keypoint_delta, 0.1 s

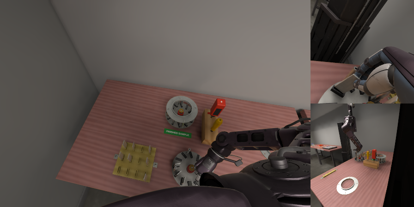R 196 696 73, -10 96 -27, -76 -25 -60, 0, tips 13 34 104, 20 45 105, 6 45 105, -8 36 47, -18 35 43. Base. Head -14 56. Camera 797, 0 83 55, 100 0 0

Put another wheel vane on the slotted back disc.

R499502499499499501499499501t502513495i498493497m499494497r500499501l500500500
